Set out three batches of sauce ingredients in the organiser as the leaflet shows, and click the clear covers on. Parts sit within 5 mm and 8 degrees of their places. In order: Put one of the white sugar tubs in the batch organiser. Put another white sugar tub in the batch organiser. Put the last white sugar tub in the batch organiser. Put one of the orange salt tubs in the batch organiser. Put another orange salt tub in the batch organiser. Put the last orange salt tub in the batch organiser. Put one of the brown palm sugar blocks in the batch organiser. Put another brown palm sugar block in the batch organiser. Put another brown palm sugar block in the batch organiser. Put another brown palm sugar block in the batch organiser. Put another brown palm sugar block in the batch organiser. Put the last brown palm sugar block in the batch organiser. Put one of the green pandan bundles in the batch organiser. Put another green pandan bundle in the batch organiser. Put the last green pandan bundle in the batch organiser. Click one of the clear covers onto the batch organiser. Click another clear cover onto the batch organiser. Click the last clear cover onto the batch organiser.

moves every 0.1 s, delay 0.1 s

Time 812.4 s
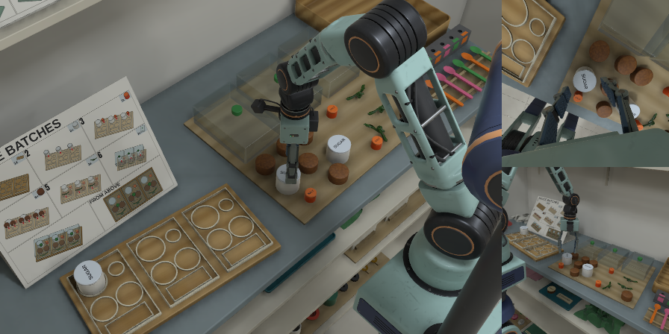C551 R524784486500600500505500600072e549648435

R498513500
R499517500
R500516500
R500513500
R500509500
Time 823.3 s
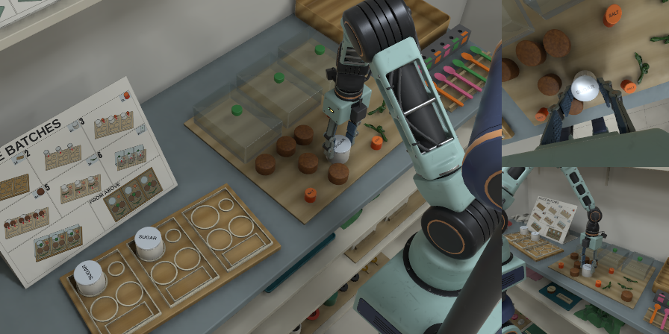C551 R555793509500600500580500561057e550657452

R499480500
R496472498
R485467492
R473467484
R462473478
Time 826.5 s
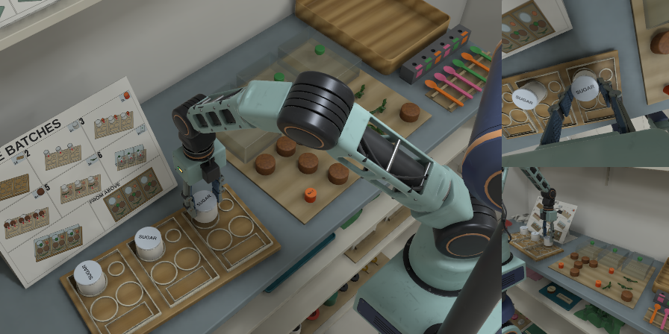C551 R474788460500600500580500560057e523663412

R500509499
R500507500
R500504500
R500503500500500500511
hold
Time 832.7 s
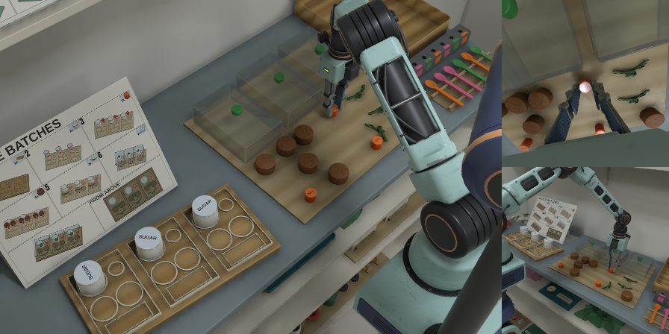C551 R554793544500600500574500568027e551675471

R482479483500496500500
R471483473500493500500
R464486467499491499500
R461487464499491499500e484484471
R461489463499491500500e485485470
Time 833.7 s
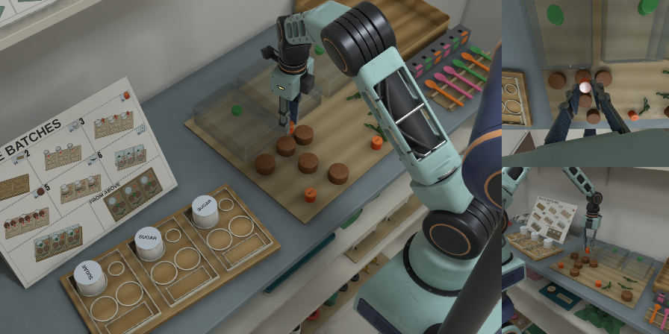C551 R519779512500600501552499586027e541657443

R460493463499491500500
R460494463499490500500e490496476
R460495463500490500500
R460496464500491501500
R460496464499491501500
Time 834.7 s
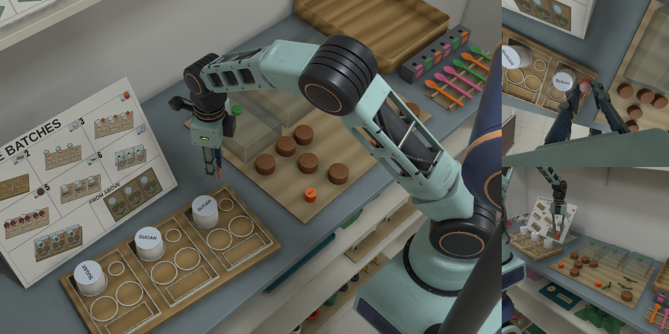C551 R473773469500600500516500599027e530658421

R460499464500491500500
R460500463499490500500
R460501463499491501500
R461502464500491501500
R461503463500491501500
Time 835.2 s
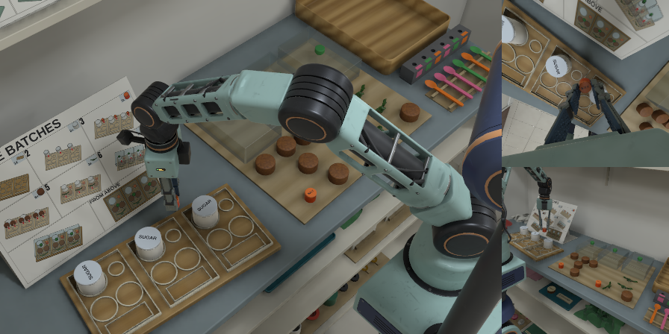C551 R451773449501600500499500600027e521666414

R460505463500491501500
R460508464500491501500
R462511465500491501500e479531488
R468516470500492501500e481532488
R475520476499494501500e484530494
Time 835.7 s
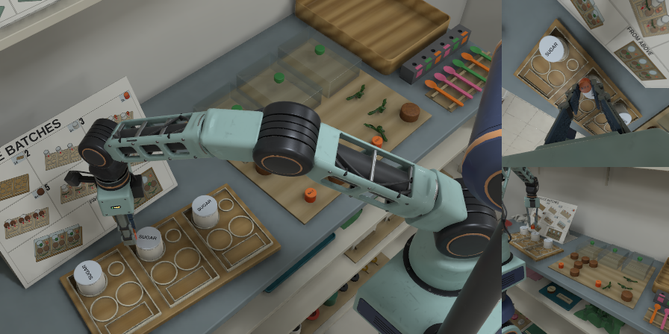C551 R432777432501600500484500599027e510681408

R485523487499496501500
R494523496
R499517500
R501510500
R500504500
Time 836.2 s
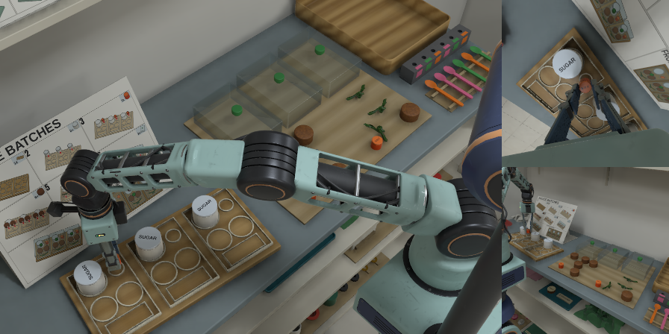C551 R427788427500600499479501598027e507689407

hold
hold
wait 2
R500503501
R500506501
R500509501
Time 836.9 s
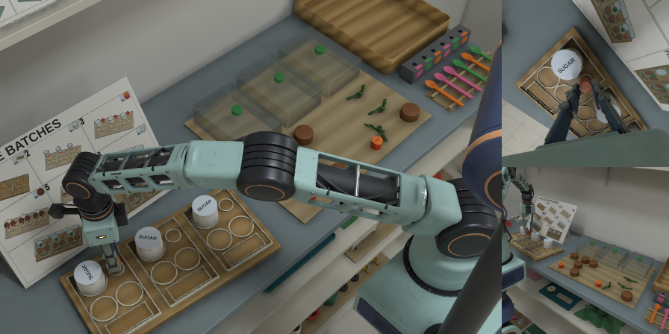C551 R427790427500600499479500598027e507690408

R500510501
R500508501
R500505500501500500511
hold
hold
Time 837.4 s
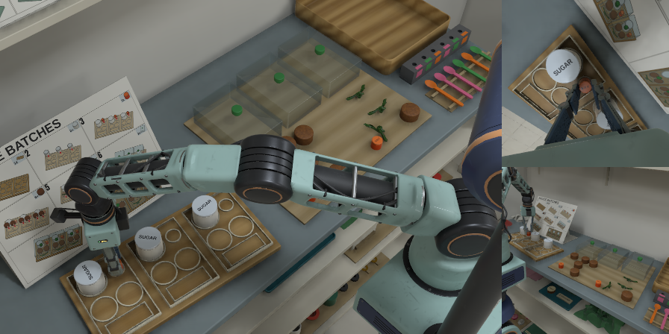C551 R427794427500600500479500598034e506692407

hold
hold
hold
R500495500
R500490500
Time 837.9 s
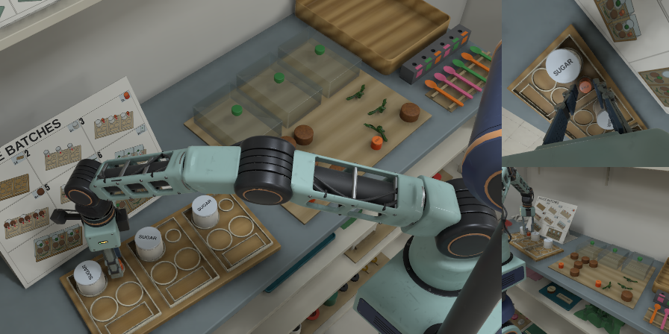C551 R427793427500600500479500598038e506692407

R503481502
R508474504500500500504
R520469509
R532470514
R541475519
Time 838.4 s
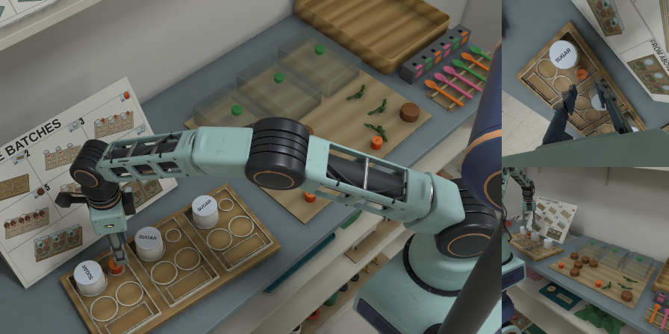C551 R435779431499600500479500598042e513676408

R546481522
R549487523
R551491523e528469505
R551495522e526474505
R551497523e525476507
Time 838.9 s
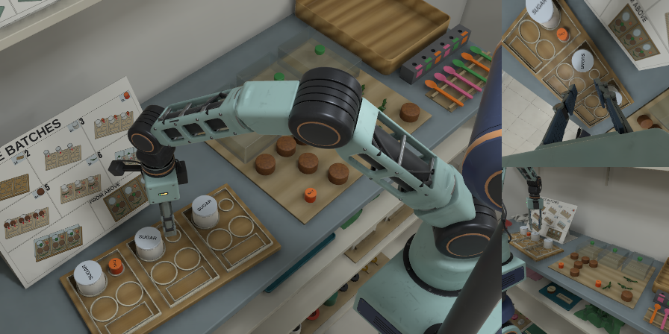C551 R462773443499600500479500598042e530657411

R552499524e525479509
R552501523e524482509
R550503523
R550504523
R551505523
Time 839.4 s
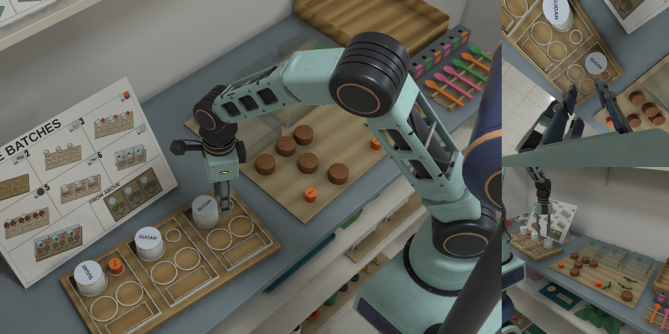C551 R493774457499600500479500598042e544646416

R551506523
R551508523
R550510523
R549511523
R548512522e509499513
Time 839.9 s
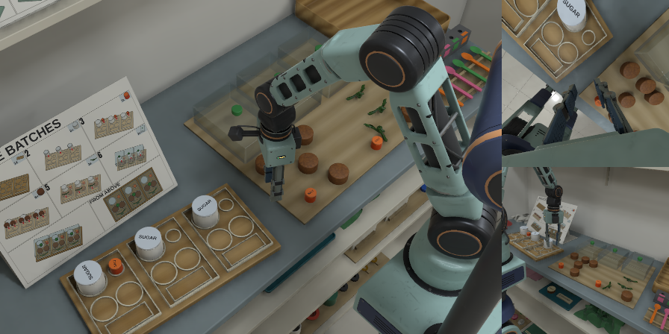C551 R518779468499600500479500598042e554642424

R544514520
R538515517
R528516512
R518517508
R508514503
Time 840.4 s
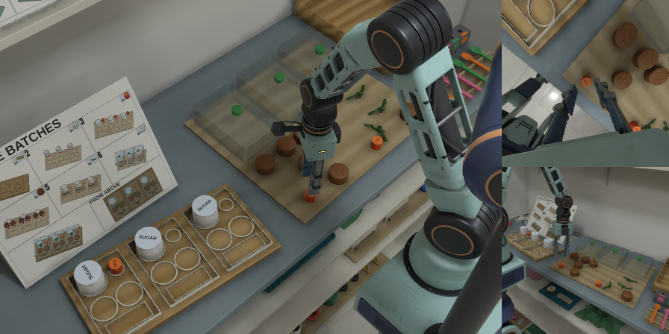C551 R536787476500600500479500598042e556644433

R503510501
hold
R500501500
hold
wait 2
R499504500
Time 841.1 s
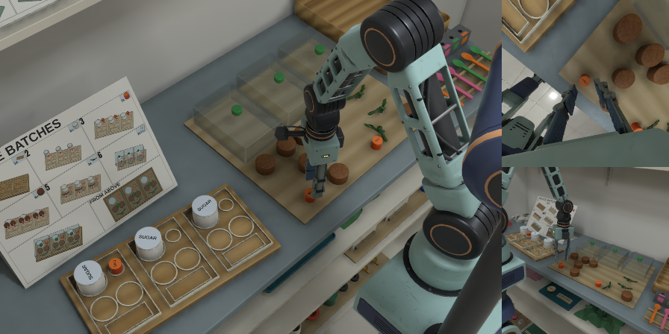C551 R537790477500600500479500598042e554645434

R498509500
R499513500
R500514500499501500500
R500511500
R500507500500500500500
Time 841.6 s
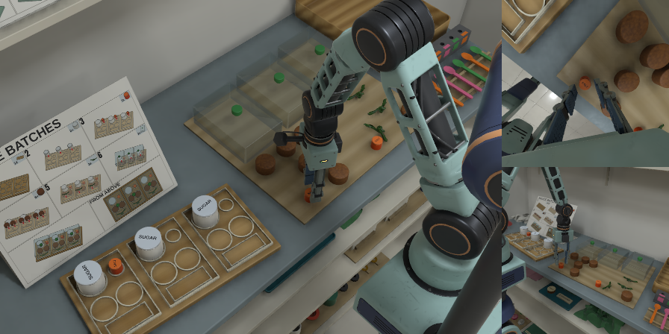C551 R536795477500600499479501598042e551649439

R500503499
hold
hold
R500500501500500500480
hold
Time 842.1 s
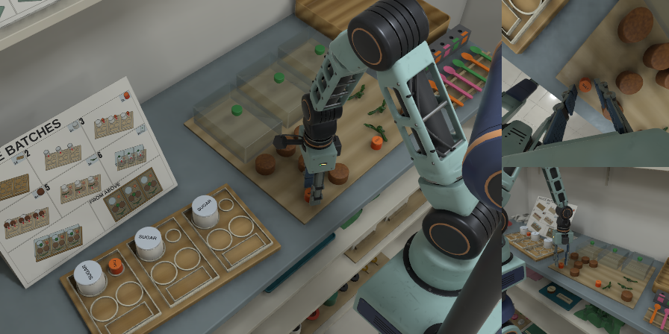C551 R536797476500600500479500598042e551649439

R500500500
hold
hold
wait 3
R500496500
R499492500
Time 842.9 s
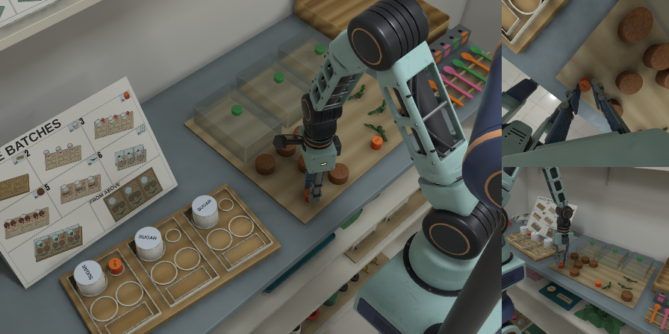C551 R536796477500600500479500598027e551649439

R494486498
R486482495
R475479491
R467480488
R459480486e492497476
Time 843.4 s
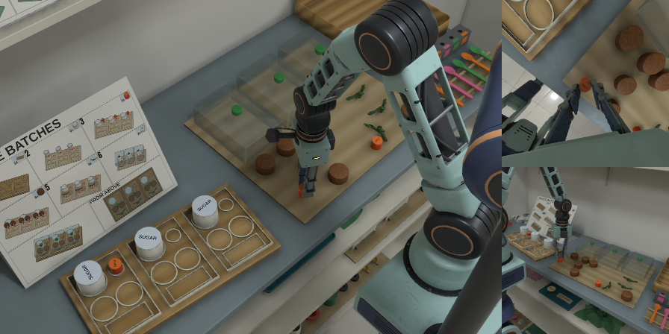C551 R528787474500600500479500598027e552645430

R455481485e490499478
R454483484
R454485483
R453487483
R453489483
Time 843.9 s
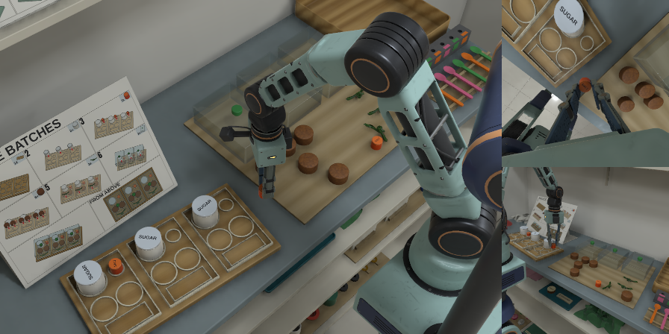C551 R503777465501600500479500598027e545646420

R452491483
R451493483
R450496482e477515490
R451500482
R452506483
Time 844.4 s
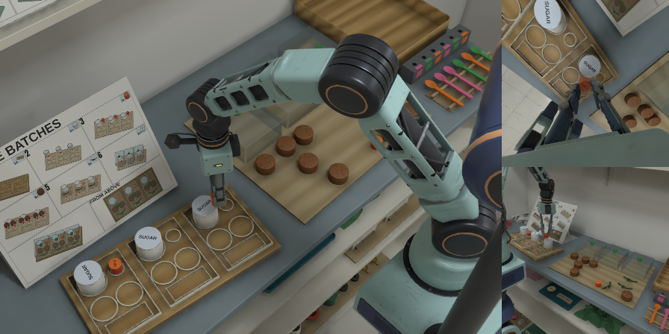C551 R477773455501600499479501598027e533654415

R455511485
R464518487
R474523491
R485524495
R493522498
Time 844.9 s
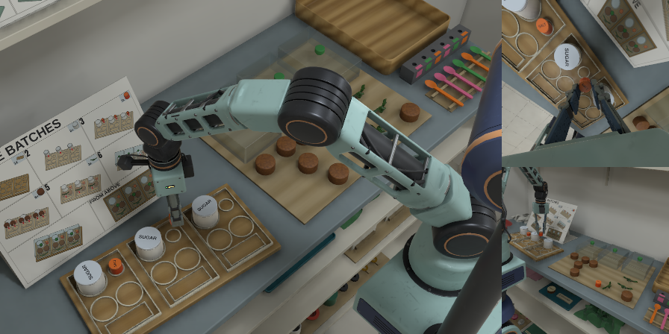C551 R457783448501600500479501598027e521666415

R498516500
R500510500
hold
hold
hold
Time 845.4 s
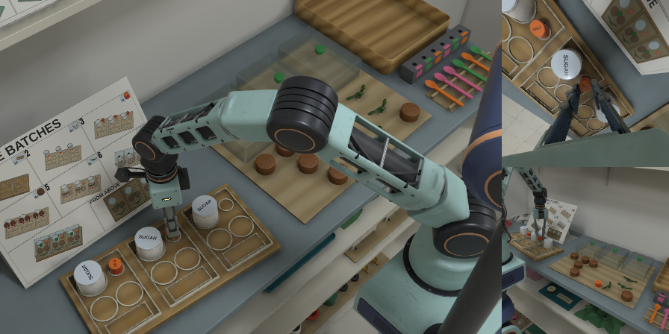C551 R456788448500600500479501598027e519668415

hold
hold
R500502500
R500504501
R500507501
R500509500
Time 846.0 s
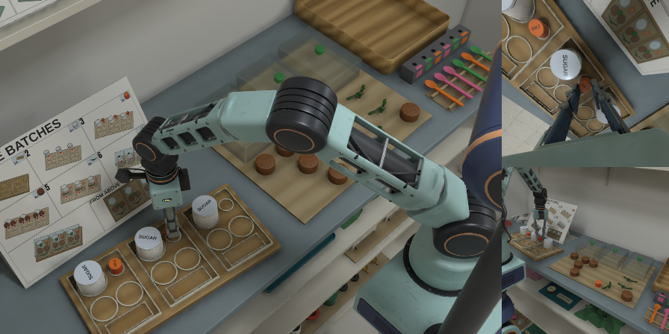C551 R456790448500600500479501598027e519669416

R500509500
R500508500
R500505500
R500503500501500500511
hold
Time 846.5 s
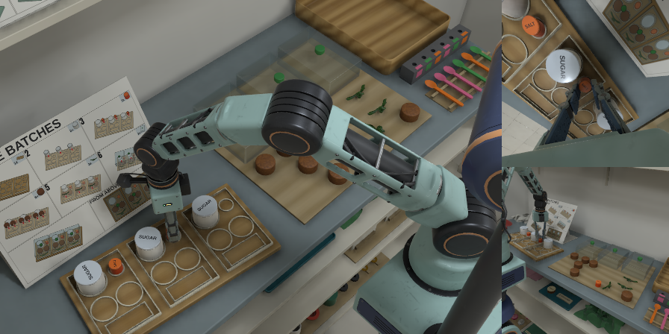C551 R456794448500600500479500598031e517671416

hold
hold
hold
hold
R500496500
R500490500
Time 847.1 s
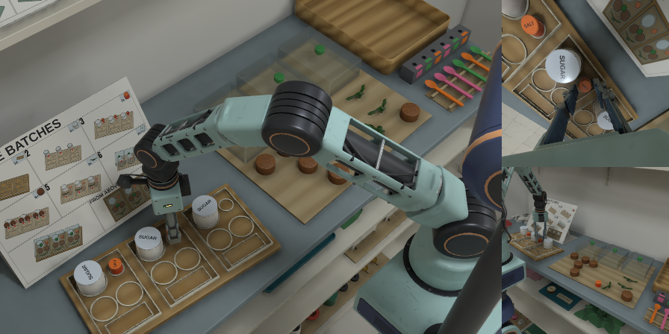C551 R456793448500600500479500598038e518671415

R503482502e507490497
R508475505500499500504e512484497
R519471510499498500500e519477501
R530472517499497500500
R539476522500497500500
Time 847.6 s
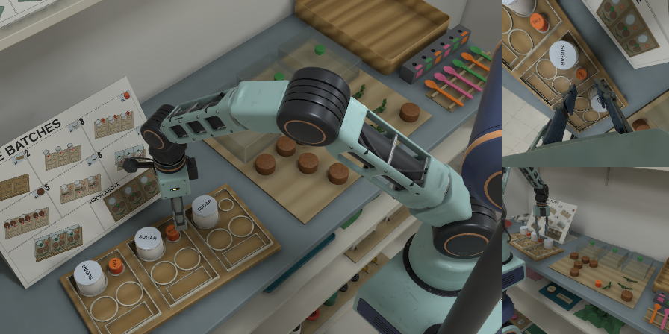C551 R464780453500600500477500597042e526661416

R544481525500497500500
R547487526500496499500
R547491527500496499500
R547493526500496499500
R548495526500496499500e522488509
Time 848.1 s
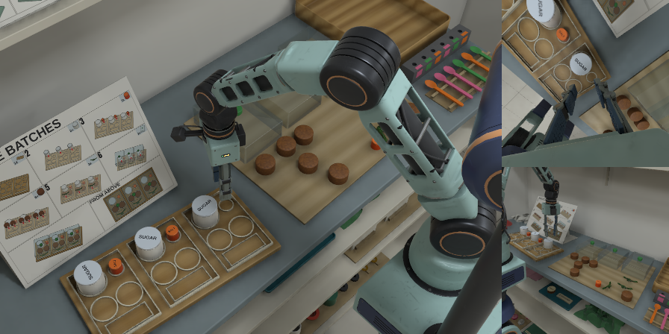C551 R490773467499600500470500595042e542649422

R547498527500496499500e519490509
R548499527500497499500e519491511
R548500527500497499500e519493512
R548501527500496500500e518495513
R548503527500496500500
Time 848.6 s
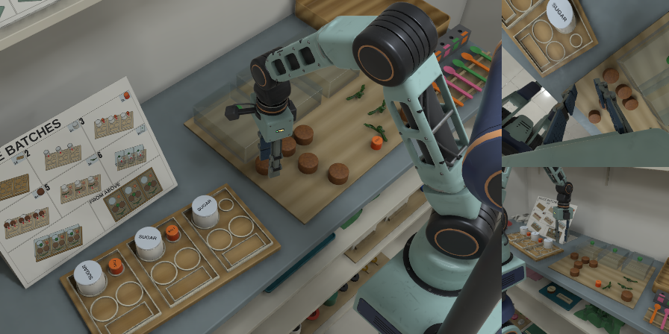C551 R516773482499600500463500593042e553644428

R548504527500496499500
R548505526500496499500
R548505527500496499500
R548506527500497500500
R547507527500497500500
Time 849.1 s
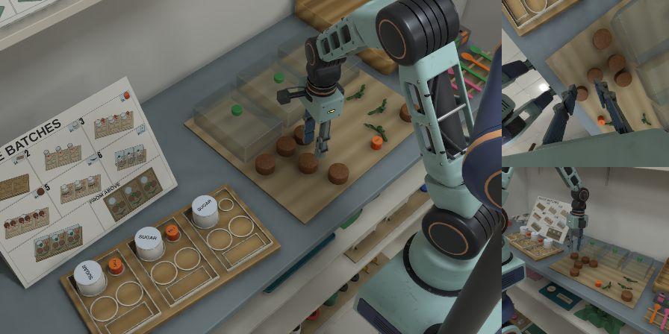C551 R543775496499600499456500590042e561643438

R547508526500496499500
R547510526501496499500e509507521
R547511526501496500500e510509523
R546512526500496500500
R542513524500497500500
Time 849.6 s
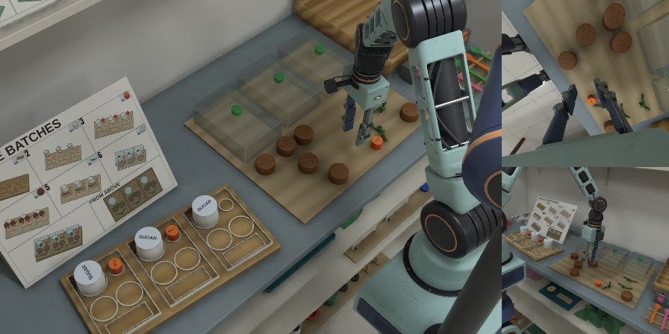C551 R568781511499600499449500586042e568648451

R535513520501498499500
R525514514501498499500
R517515509
R508513505
R502510501
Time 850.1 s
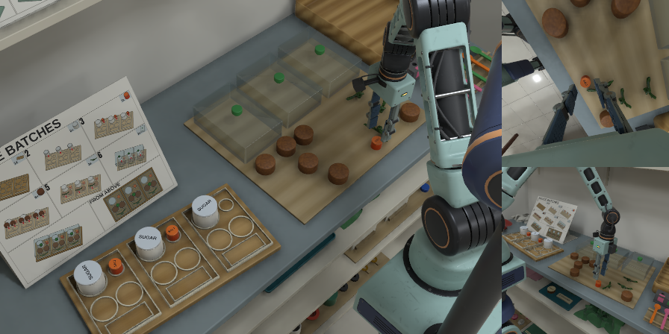C551 R581789518500600499447501585042e573653461

hold
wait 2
R500500500
hold
hold
R501504500
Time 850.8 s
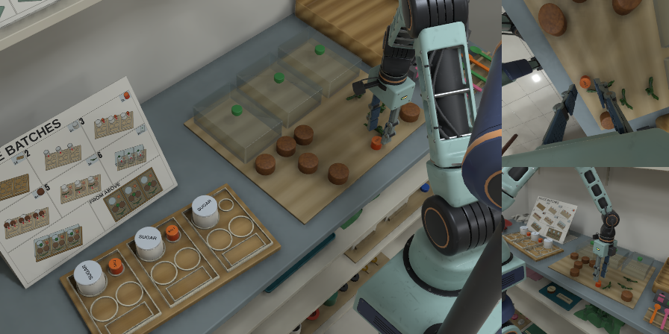C551 R581790518500600500447500585042e573654461

R502508501
R502512501
R501514500
R500512499
R500507500
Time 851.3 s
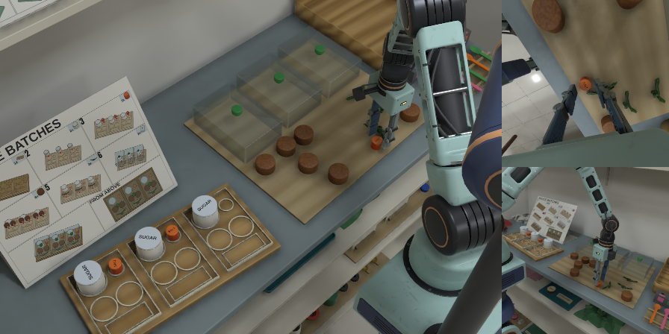C551 R581796518500600499447501585042e573657465

R500503500
hold
hold
R500500500500500500480
hold
hold
